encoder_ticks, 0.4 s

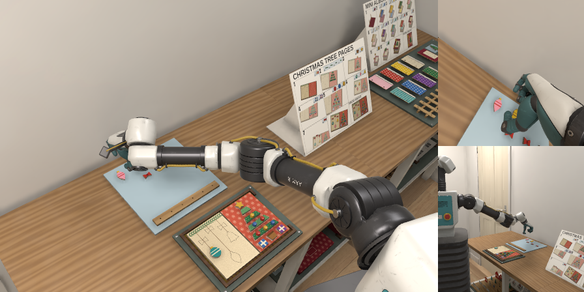R joints 8 60 64 30 -58 56, 374 -749 71, -1 0 -100, 37 -93 0, 31, tips 15 15 107, 16 78 107, 6 44 74, -10 40 66, -22 39 60. Torso joints 365. Base. Camera 459 111 1008, -30 -64 -71, -94 34 9
2136,2727,2772,2389,1383,2682,31,15,15,107,16,78,107,6,44,74,-10,40,66,-22,39,60,365,0,0,2048

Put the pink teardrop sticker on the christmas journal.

2140,2724,2771,2383,1379,2680,31,15,15,107,16,78,107,6,44,74,-10,40,66,-22,39,60,365,-1,0,2048
